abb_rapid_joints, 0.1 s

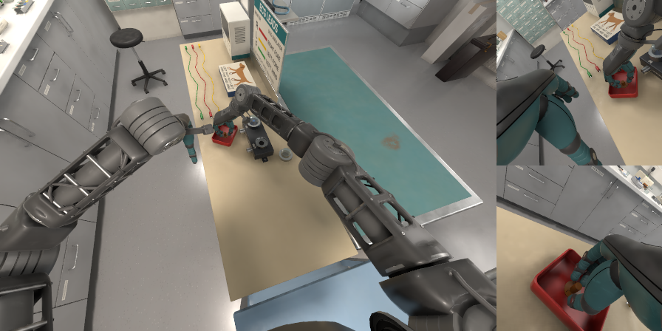R joints 74 6 -72 27 100 -61 -60, 712 -55 23, 0 0 -100, 33 94 0, 21, tips 15 29 125, 24 65 126, 6 65 126, -10 40 63. L joints 75 30 -65 109 47 -97 66, 548 62 213, 0 0 -100, -100 0 0, 96, tips 15 12 123, 21 -106 124, 4 -106 125, -13 -107 122. Torso joints 339. Camera 221 -18 624, 44 -13 -89, -29 -96 0
T_ROB_R: MoveAbsJ [73.8,5.9,-71.7,27.5,99.9,-61.5,-60.3], vmax, fine, tool0;
T_ROB_R: g_MoveTo 20.9;
T_ROB_R: Set_thumb [15.0,28.7,124.5];
T_ROB_R: Set_index [24.2,64.7,125.7];
T_ROB_R: Set_middle [5.7,64.5,125.5];
T_ROB_R: Set_ring [-10.4,40.4,63.3];
T_ROB_L: MoveAbsJ [75.2,30.5,-65.1,109.3,47.3,-97.4,66.0], vmax, fine, tool0;
T_ROB_L: g_MoveTo 96.0;
T_ROB_L: Set_thumb [15.1,12.0,123.1];
T_ROB_L: Set_index [21.1,-105.7,124.2];
T_ROB_L: Set_middle [4.0,-106.2,125.3];
T_ROB_L: Set_ring [-12.5,-106.9,121.5];
Set_torso [338.9];

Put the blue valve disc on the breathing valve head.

T_ROB_R: MoveAbsJ [73.8,5.9,-71.7,27.6,99.9,-61.5,-60.2], vmax, fine, tool0;
T_ROB_R: g_MoveTo 20.5;
T_ROB_R: Set_thumb [15.0,28.8,124.5];
T_ROB_R: Set_index [24.1,64.4,125.9];
T_ROB_R: Set_middle [6.7,64.5,124.9];
T_ROB_R: Set_ring [-10.4,40.4,66.2];
